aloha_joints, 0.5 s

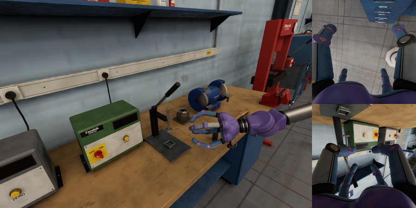R joints -23 78 121 -23 -19 59, 638 -388 192, 95 24 -20, -4 72 69, 69, tips 0 -45 179, 44 0 179, 0 44 179, -44 0 179. L joints 17 126 130 -95 80 -48, 466 414 379, 39 14 -91, 46 -89 6, 195, tips 0 110 179, 110 0 179, 0 -110 179, -110 0 179. Camera 507 169 589, 46 -79 -41, -88 -47 -8
[0.291, 2.199, 2.262, -1.656, 1.392, -0.830, 1.00, 0.000, 0.110, 0.179, 0.110, 0.000, 0.179, 0.000, -0.110, 0.179, -0.110, 0.000, 0.179, -0.401, 1.361, 2.105, -0.402, -0.326, 1.029, 0.36, 0.000, -0.045, 0.179, 0.044, 0.000, 0.179, 0.000, 0.044, 0.179, -0.044, 0.000, 0.179]

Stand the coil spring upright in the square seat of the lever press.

[0.290, 2.201, 2.262, -1.655, 1.390, -0.830, 1.00, 0.000, 0.110, 0.179, 0.110, 0.000, 0.179, 0.000, -0.110, 0.179, -0.110, 0.000, 0.179, -0.386, 1.107, 2.233, -0.223, -0.894, 0.763, 0.36, 0.000, -0.045, 0.179, 0.045, 0.000, 0.179, 0.000, 0.045, 0.179, -0.045, 0.000, 0.179]
